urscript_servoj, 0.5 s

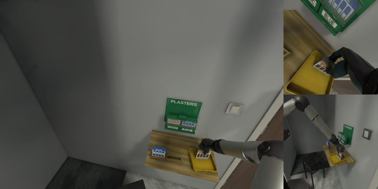R joints 20 71 20 74 21 4 -57, 698 -24 935, 0 -1 -100, 95 30 0, 15, tips 15 30 125, 24 60 126, 7 60 126, -10 42 56, -22 42 51. Torso joints 885. Base. Camera 27 183 1788, 77 28 -57, 34 -94 0
servoj([0.3530, 1.2432, 0.3540, 1.2982, 0.3609, 0.0745, -0.9933])
rq_move(216)
set_thumb([0.015, 0.030, 0.125])
set_index([0.024, 0.060, 0.126])
set_middle([0.007, 0.060, 0.126])
set_ring([-0.010, 0.042, 0.056])
set_little([-0.022, 0.042, 0.051])
set_torso([0.885])
set_base([0.000, 0.000, 0.0000])

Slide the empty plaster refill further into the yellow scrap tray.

servoj([0.3552, 1.2395, 0.3547, 1.3030, 0.3596, 0.0738, -0.9930])
rq_move(203)
set_thumb([0.015, 0.027, 0.125])
set_index([0.023, 0.064, 0.125])
set_middle([0.007, 0.063, 0.126])
set_ring([-0.010, 0.041, 0.056])
set_little([-0.021, 0.041, 0.051])
